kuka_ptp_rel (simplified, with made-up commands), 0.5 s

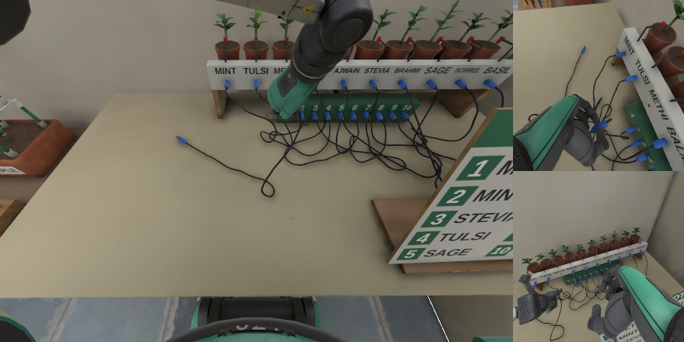R joints 97 82 -19 119 -75 107 -89, 365 -290 426, 21 62 -76, 83 -52 -20, 14, tips 17 26 106, 17 68 108, 6 43 74, -10 41 66, -22 39 60. L joints 128 6 -106 91 -89 82 12, 537 -91 161, 51 -47 -72, 1 -84 55, 1, tips 21 -35 106, 18 -56 108, 6 -46 62, -10 -43 55, -22 -42 51. Torso joints 176. Base. Head 0 43. Camera 172 0 408, 57 0 -82, 0 -100 0

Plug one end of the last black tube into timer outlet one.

R: PTP_REL {A1 -0.13, A2 -0.01, A3 -0.01, A4 0.05, A5 -0.06, A6 -0.07, A7 0.01}
L: PTP_REL {A1 -15.27, A2 -6.91, A3 -2.68, A4 -14.53, A5 -9.99, A6 -2.80, A7 -6.04}
L: GRIP(0.4)
